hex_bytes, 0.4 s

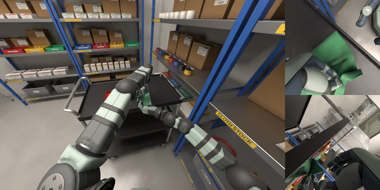R 18 438 446, -18 14 97, -98 5 -19, 30, tips 13 18 104, 17 60 105, 4 61 105, -11 61 102. L -24 447 548, -70 69 -21, -65 -73 -20, 0, tips 12 -32 105, 14 -43 105, 4 -40 106, -11 -39 102. Head 32 39. Camera 1360, 0 63 78, 100 0 0

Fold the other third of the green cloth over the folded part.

80087A860800800800AE77FE82D8008007EC8008007F38008007E6800800800800800800800FF8800800800800800800800800800800800800800800
